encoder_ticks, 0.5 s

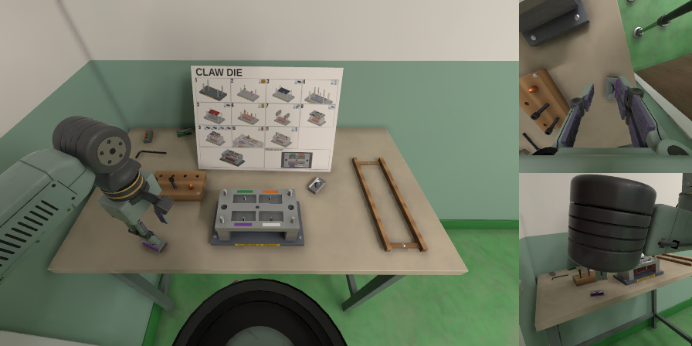R joints -110 95 76 133 76 96 86, 475 231 85, 0 -1 -100, -94 34 -1, 38. Torso joints 618. Base. Head 0 49. Camera 234 0 545, 66 0 -76, 0 -100 0
794,3133,2907,3559,2912,3145,3027,38,618,0,0,2048,2049,2606

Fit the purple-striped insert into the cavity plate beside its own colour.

763,3097,2966,3546,2984,3131,3108,38,618,0,0,2048,2049,2606
